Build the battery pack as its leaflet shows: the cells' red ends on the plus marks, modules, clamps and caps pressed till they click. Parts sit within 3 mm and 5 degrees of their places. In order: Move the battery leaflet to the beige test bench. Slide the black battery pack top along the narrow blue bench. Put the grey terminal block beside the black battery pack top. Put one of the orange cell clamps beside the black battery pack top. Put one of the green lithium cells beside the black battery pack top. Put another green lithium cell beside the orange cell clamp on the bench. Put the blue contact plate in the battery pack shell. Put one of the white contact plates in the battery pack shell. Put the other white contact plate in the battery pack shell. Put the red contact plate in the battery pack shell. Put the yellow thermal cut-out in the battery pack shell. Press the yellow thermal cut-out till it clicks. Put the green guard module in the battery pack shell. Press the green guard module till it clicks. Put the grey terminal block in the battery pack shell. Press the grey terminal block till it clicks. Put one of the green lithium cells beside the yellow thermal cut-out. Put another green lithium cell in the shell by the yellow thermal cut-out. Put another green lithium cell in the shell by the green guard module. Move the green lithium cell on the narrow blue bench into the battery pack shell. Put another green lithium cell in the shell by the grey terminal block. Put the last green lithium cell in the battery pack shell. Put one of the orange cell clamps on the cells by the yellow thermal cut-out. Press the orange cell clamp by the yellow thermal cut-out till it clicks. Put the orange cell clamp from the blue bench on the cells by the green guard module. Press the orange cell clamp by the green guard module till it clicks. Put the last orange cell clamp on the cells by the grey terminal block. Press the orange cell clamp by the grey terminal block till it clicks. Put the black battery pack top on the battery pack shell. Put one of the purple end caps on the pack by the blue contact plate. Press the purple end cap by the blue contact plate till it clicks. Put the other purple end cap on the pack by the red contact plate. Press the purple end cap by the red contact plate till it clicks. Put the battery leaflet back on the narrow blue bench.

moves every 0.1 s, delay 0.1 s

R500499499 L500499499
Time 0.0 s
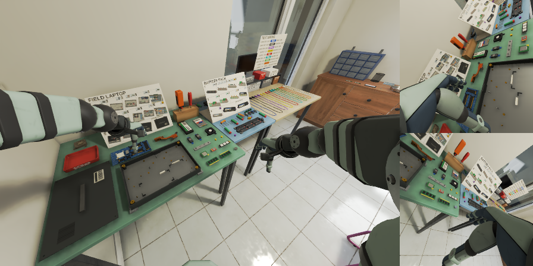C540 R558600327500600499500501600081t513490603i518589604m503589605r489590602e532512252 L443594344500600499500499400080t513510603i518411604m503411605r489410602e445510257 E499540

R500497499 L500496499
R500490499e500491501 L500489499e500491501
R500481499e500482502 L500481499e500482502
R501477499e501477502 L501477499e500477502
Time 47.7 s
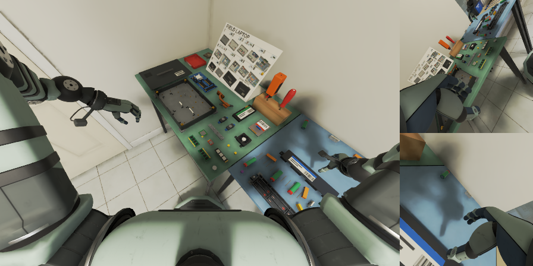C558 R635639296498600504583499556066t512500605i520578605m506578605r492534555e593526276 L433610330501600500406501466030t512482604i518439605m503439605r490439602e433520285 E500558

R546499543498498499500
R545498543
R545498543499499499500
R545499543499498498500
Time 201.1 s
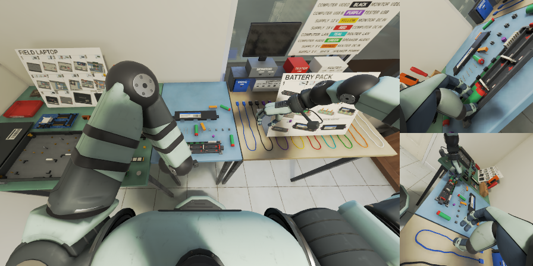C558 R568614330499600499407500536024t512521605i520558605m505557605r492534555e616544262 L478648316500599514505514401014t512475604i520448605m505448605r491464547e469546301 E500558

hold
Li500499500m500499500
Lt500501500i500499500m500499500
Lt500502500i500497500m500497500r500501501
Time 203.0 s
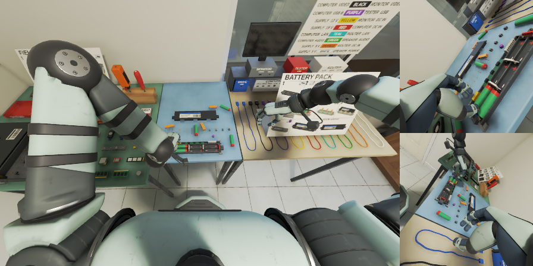C558 R568614330499600499407500536024t512521605i520558605m505557605r492534555e615544262 L474640317501599513483513402022t512478604i520443606m505443605r492466554e445537301 E500558

L490500502500517502500
L490500503500517502500e417534472
L489500504499520502500
L487499505499523502500
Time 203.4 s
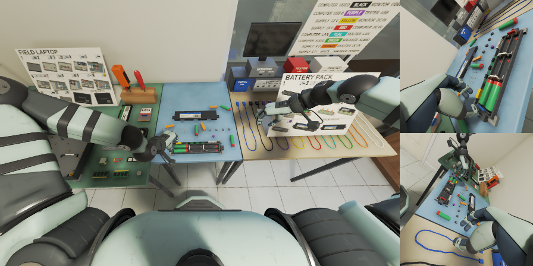C558 R568614330499600499407500536024t512521605i520558605m505557605r492534555e616544262 L470639319502599512460512409022t512478605i520443606m505443605r492466555e409547294 E500558

L485499506500526502500
L483499506499530502500
L481499507498533502500
L480499508498534502500
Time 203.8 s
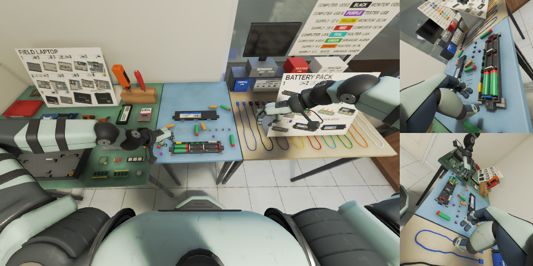C558 R568614330499600499407500536024t512521605i520558605m505557605r492534555e616544262 L464639322504599509428509432022t512478605i520443606m505443605r492466555e389556279 E500558

L481500508498534503500
L481500508497534503500
L482500507496534503500e512493515
L482501507496533503500
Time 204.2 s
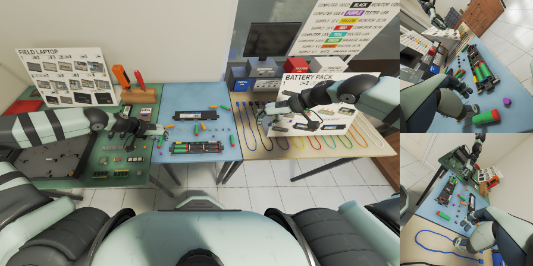C558 R568614330500600499407500536024t512521605i520558605m505557605r492534555e616544262 L456639326503600504404504474022t512478605i520443606m505443605r492466555e387556276 E500558

L485504506496529502500
L491508503498517501500
L497511499499506501500
L499508497
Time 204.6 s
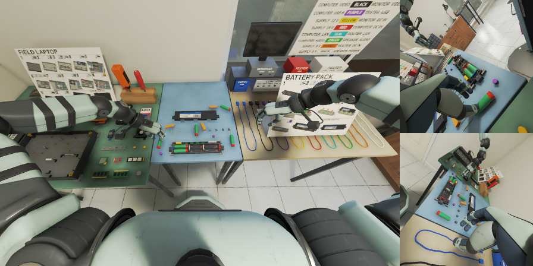C558 R568614330499600499407500536024t512521605i520558605m505557605r492534555e616544261 L450642328502600500400502507022t512478605i520443606m505443605r492466555e394553283 E500558

hold
hold
hold
L501506500t500501500i500499500m500499500
L502511501501500501500t500502500i500498500m500497500
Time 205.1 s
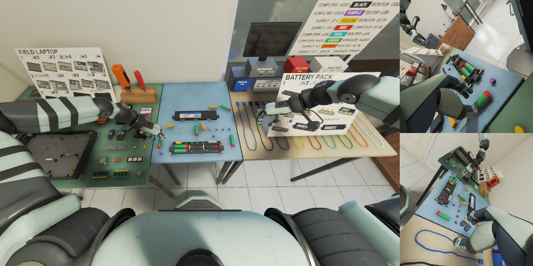C558 R568614330499600499407500536024t512521605i520558605m505557605r492534555e616544262 L450643328501600499400501507022t512478605i520443606m505443605r492466555e394554284 E500558

L501513500
L500512500
L500512499
L500510499
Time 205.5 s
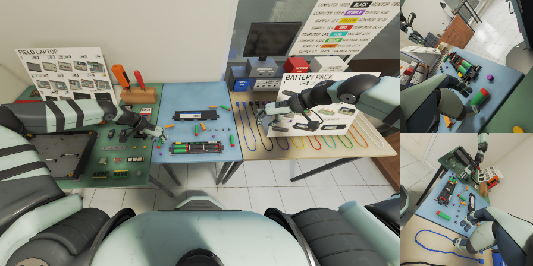C558 R568614330499600499407500536024t512521605i520558605m505557605r492534555e616544262 L451648328500600500400500507026t512480605i520441606m505441605r492466555e396556287 E500558

L499506498
L499502499
hold
hold
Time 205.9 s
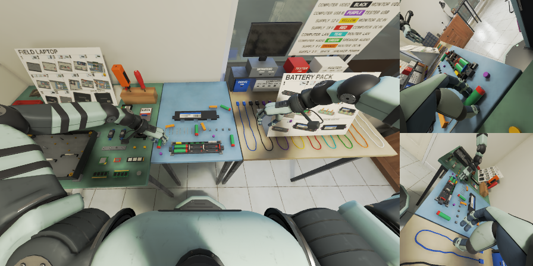C558 R568614330500600499407500536024t512521605i520558605m505557605r492534555e616544262 L451651328500600500400500507026t512480605i520441606m505441605r492466555e396558288 E500558

Lt500496500i500503500m500502500
Lt500493500i500507500m500505500
Lt500493500m500505500
Lt500493500i500507500m500505500
Lt500498499i500502499m500505500
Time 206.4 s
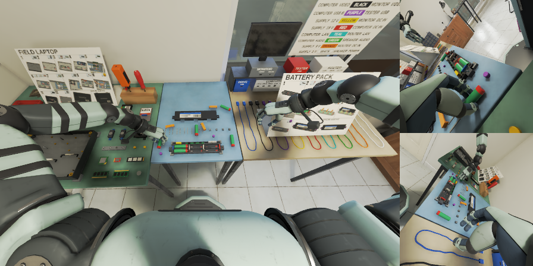C558 R568614330499600499407500536024t512521605i520558605m505557605r492534555e616544262 L451651328500600500400500507016t512475605i520446606m505445605r492466555e396558288 E500558

Lm500505500
Lt501493498i500505499m500501499
Lt501487497i499506499m500502498r500500498
Lt502485496i499507498m500503498
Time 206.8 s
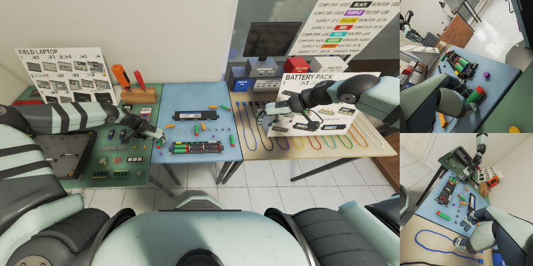C558 R568614330499600499407500536024t512521605i520558605m505557605r492534555e616544262 L451651328500600500400500507014t512475605i520448606m505447606r492466555e396558288 E500558

Lm500505498r500500497
Lt502488497i499508498
Lr500500498
Lr500500498
hold
L500498499m499505498r500500498
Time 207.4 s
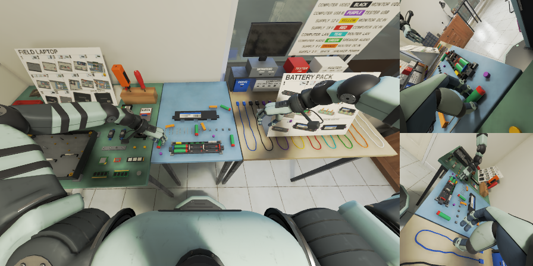C558 R568614330499600499407500536024t512521605i520558605m505557605r492534555e616544262 L451651328500600500400500507013t512473605i521448606m506447605r492466551e396558288 E500558

L500489499
L502480499500498500500r500499498
L511476497501488500500
L521478495502478500500
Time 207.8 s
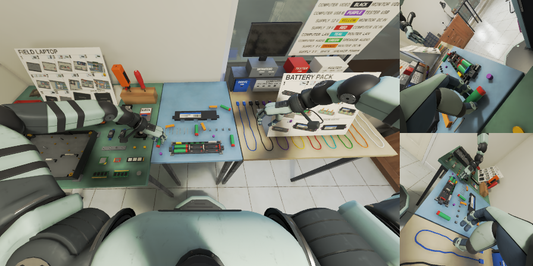C558 R568614330500600499407500536024t512521605i520558605m505557605r492534555e616544261 L451647328500600500400500506013t512473605i521448606m505447605r492466549e395556286 E500558

L528485494503471499500r500499499e490502489
L530494495503468499500e495506497
L531499495503467498500
L532499495503468498500
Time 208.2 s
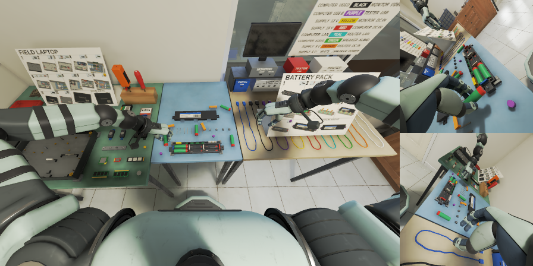C558 R568614330499600499407500536024t512521605i520558605m505557605r492534555e616544262 L462642327500600503405501468013t512473605i521448606m505447605r492464548e392556282 E500558

L532499494503467498500
L531499494503467498500
L528499495503470498500
L525499496502473498500e553492533
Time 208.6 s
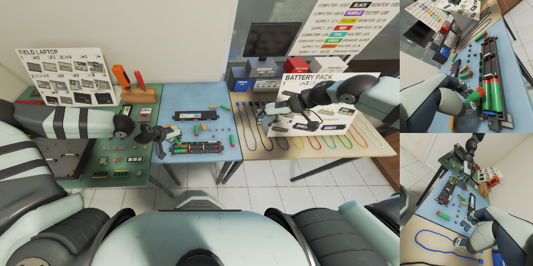C558 R568614330500600499407500536024t512521605i520558605m505557605r492534555e616544262 L475642324500600507431505428013t512473605i521448606m505447605r492464548e401554290 E500558

L524499496502474497500e564490531
L523499496502475497500e577486526
L523498496503476497500e588484518
L524498496503475497500e591491509
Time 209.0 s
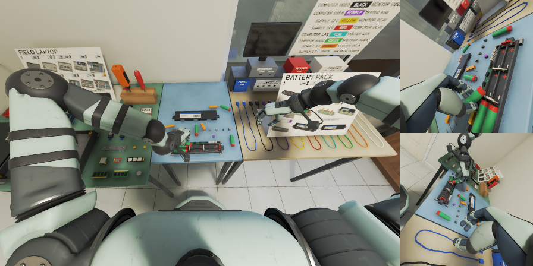C558 R568614330500600499407500536024t512521605i520558605m505557605r492534555e616544261 L485642323500600509462509408013t512473605i521448606m505447605r492464548e427548303 E500558

L526498496503472497500e593493497
L522501496502475497500e581493487
L512507498502484498500e552498488
L502510499
